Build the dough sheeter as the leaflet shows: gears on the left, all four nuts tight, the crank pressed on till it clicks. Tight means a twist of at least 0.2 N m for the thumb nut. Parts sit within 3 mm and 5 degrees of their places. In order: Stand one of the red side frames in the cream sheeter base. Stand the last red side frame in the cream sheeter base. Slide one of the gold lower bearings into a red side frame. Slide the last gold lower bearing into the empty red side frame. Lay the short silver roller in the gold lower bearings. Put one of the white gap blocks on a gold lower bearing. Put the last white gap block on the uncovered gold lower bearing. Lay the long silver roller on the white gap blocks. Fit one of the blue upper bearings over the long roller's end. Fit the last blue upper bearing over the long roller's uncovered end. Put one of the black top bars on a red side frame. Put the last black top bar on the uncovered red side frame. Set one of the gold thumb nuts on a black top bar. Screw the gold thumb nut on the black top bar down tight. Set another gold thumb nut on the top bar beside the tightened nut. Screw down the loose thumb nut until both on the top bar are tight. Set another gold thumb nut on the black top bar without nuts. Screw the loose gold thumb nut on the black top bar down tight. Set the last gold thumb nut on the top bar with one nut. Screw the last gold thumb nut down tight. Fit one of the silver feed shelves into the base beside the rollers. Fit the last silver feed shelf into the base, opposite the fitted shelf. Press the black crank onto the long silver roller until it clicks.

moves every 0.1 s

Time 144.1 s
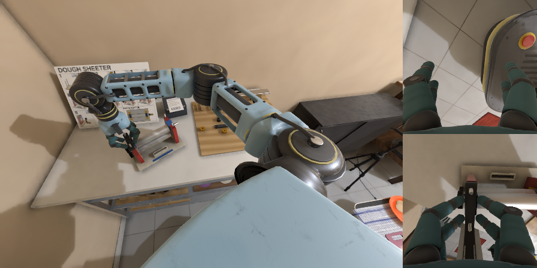C552 R429605324499600501578500563019t519484631i519520631m481518631r481483631e506553334 L440746186500600500572500570112t519566631i519434631m481434631r481566631e446616170 E456552

R521461509500494500500i500501500m500502500r500497500e519481509
R535461516500489500500
R550472523500485500500
R560485527500483499500t500501500
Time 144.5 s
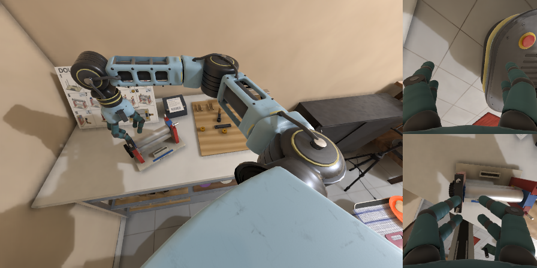C552 R438593328498600502572500570027t519478631i519522631m481521631r481479631e514548338 L440746187500600500572500570112t519566631i519434631m481434631r481566631e446617171 E456552

R565496530500482499500
R567502530500482499500
R567505530499481499500
R567505530499481499500
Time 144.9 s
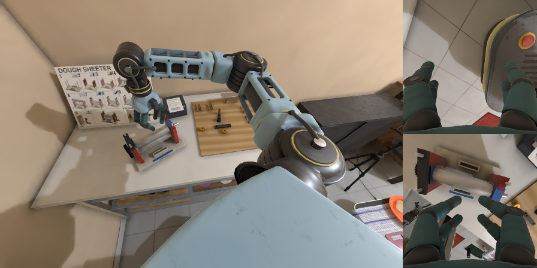C552 R457593337498600502557500582026t519479631i519522631m481521631r481479631e534549343 L440746186500600500572500570112t519566631i519434631m481434631r481566631e446617171 E456552

R567505530499481498500
R568505530500481498500
R568506530500481498500
R568506530500481499500
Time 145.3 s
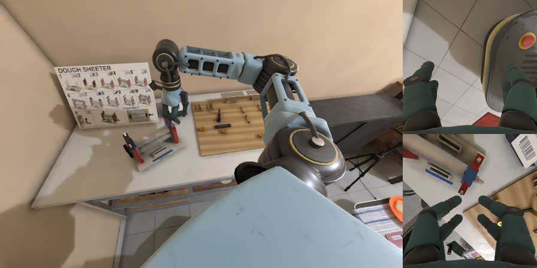C552 R475594345498600501541500591026t519479631i519522631m481521631r481479631e554551341 L440746186500600500572500570112t519566631i519434631m481434631r481566631e446617171 E456552

R567506530500482499500
R567505530500482499500
R567507530500482499500
R566509529500481499500
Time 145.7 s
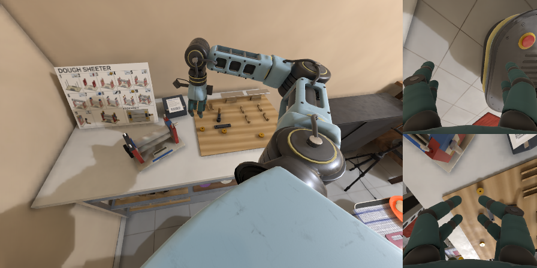C552 R499596356498600500520500598026t519479631i519522631m481521631r481479631e572551334 L440746186500600500572500570112t519566631i519434631m481434631r481566631e445617171 E456552

R564515529500481499500
R561523527501481499500
R555535525501482498500
R548545521501482499500
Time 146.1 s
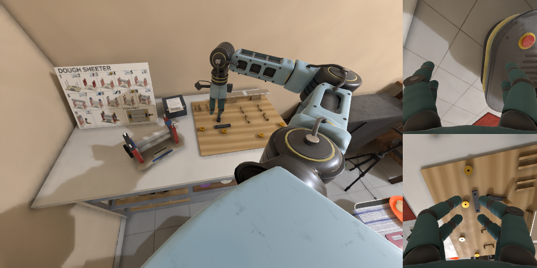C552 R516601364498600500502500600026t519479631i519522631m481521631r481479631e583551326 L440746186500600500572500570112t519566631i519434631m481434631r481566631e445617171 E456552

R537552515500485499500e513504489
R527555511501489499500e507505493
R516552506501493499500
R509544503
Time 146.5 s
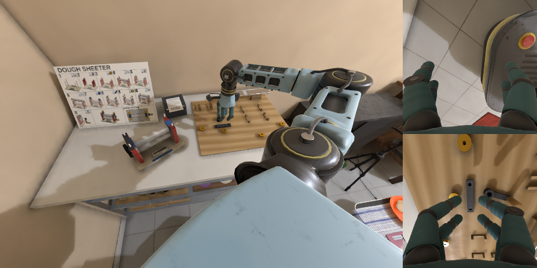C552 R528619370500600499485501599026t519479631i519522631m481521631r481479631e586552323 L440745186500600500572500570112t519566631i519434631m481434631r481566631e445616169 E456552

R504530501
hold
hold
hold
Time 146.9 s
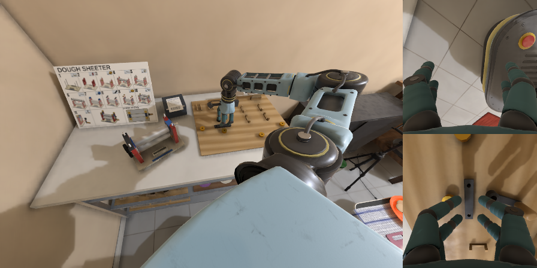C552 R529627370500600500484500599026t519479631i519522631m481521631r481479631e586552323 L440745186500600500572500570112t519566631i519434631m481434631r481566631e445616169 E456552

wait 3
R499499498
R498499498
hold
hold
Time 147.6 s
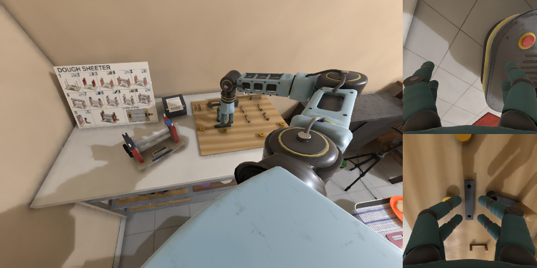C552 R528627370500600500484500599026t519479631i519522631m481521631r481479631e586552323 L440745186500600500572500570112t519566631i519434631m481434631r481566631e445616169 E456552

hold
hold
R500508498
R500516497500501500500
R500520497
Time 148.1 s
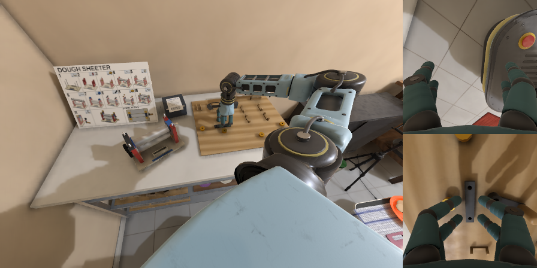C552 R528629370500600500484500599026t519479631i519522631m481521631r481479631e585553324 L440745187500600500572500570112t519566631i519434631m481434631r481566631e445616169 E456552

R500519498t500501500i500499500
R500512498t500504499i500493498m500494499r500505499
Rt500505500i500495500m500496500r500504500
Rt500505500i500495500m500496500r500504500
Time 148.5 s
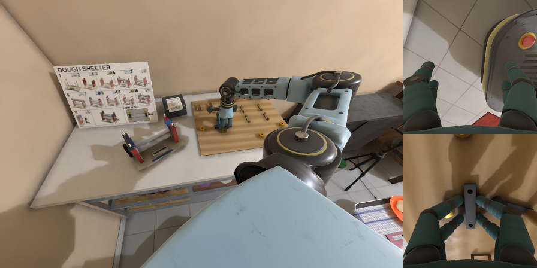C552 R528633369500600500485500599018t519483631i519517631m481518631r481482630e585553325 L440745187500600500572500570112t519566631i519434631m481434631r481566631e445616169 E456552

R500501499i500496501m500496501r500503501
Rt500505500i500495500m500496500r500504500
Rt500501500i500500499m500495500r500504500
Rt500502499i500497499m500498499r500501499
Rt500506497i500490496m500491496r500508497
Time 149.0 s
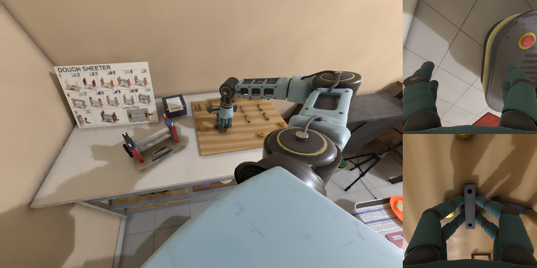C552 R528633370500600500485500599016t519484631i519516631m481516631r481484631e585553325 L440745187500600500572500570112t519566631i519434631m481434631r481566631e445616170 E456552

Rt500511495i500482493m500484493r500515493
Rt500513495i500479491m500480492r500519492
R500498499m500481492
R497486498500502500500
R493472497500505500500i500481492
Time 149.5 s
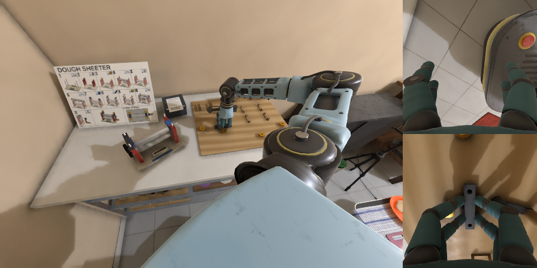C552 R528633369500600500485500599012t519486630i519514631m481514630r481486630e585553324 L440745187500600500572500570112t519566631i519434631m481434631r481566631e445616169 E456552

R482462494500511500500
R471459490500517500500
R460463486500521500500
R454469485500524500500
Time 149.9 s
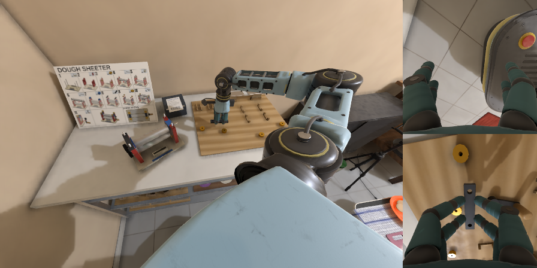C552 R521621367500600500500500600012t519486630i519514631m481514630r481486630e583553326 L440745186500600500572500570112t519566631i519434631m481434631r481566631e445616169 E456552

R451473484500524500500e474501521
R449475484500525500500e471500522
R449475483500524500500e468499522
R449476483500525500500e466498522
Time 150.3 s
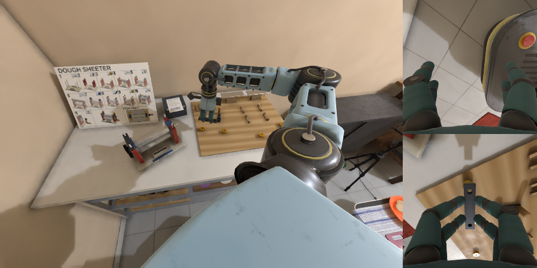C552 R505614363500600500527500596012t519486630i519514631m481514630r481486630e575554332 L440746186500600500572500570112t519566631i519434631m481434631r481566631e445617170 E456552

R449475483500524501500
R449475483500525501500
R449475483500524501500
R449476483500525500500
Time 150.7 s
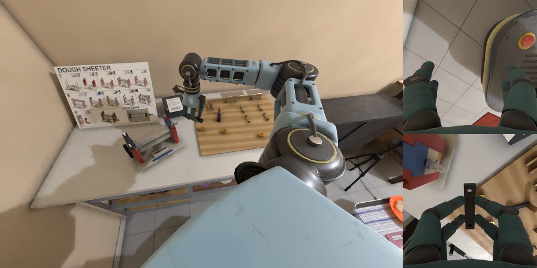C552 R489606358500600500551500586012t519486630i519514631m481514630r481486630e563553338 L440746186500600500572500570112t519566631i519434631m481434631r481566631e445616170 E456552

R449476483500524500500
R450476483500524500500
R453477483500522501500
R458480485500520501500
